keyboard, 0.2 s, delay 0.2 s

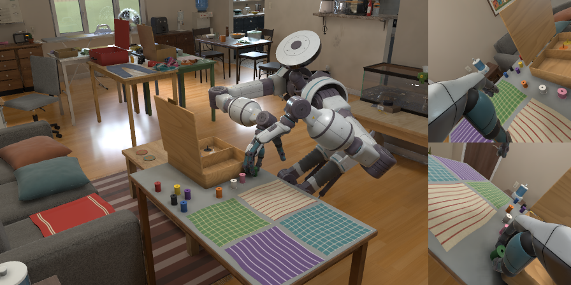R 178 883 1690, 0 100 0, -71 0 -71, 22, tips 21 36 153, 30 79 155, 6 78 154. L 199 696 1417, 0 100 0, 97 0 25, 119, tips 21 13 152, 30 -130 154, 6 -130 154. Base. Camera 915, -1 40 92, 100 3 0

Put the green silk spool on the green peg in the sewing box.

R> r4 x16
